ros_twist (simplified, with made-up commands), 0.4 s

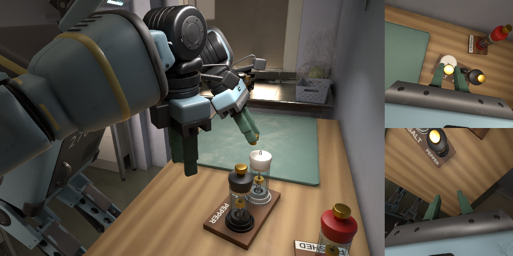R 472 -254 1040, 0 0 -100, 65 -76 0, 39. L 587 -73 1012, 49 -8 -87, -17 -99 0, 24. Base. Camera 579 -619 1272, -22 89 -41, 98 21 -5

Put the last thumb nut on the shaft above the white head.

right_twist: {linear: {x: 0.000, y: 0.000, z: 0.000}, angular: {x: 0.00, y: 0.00, z: 0.00}}
right_gripper: {position: 0.039}
left_twist: {linear: {x: 0.040, y: -0.008, z: -0.024}, angular: {x: 0.00, y: 0.00, z: 0.00}}
left_gripper: {position: 0.018}
cmd_vel: {linear: {x: 0.000, y: 0.000}, angular: {z: 0.000}}
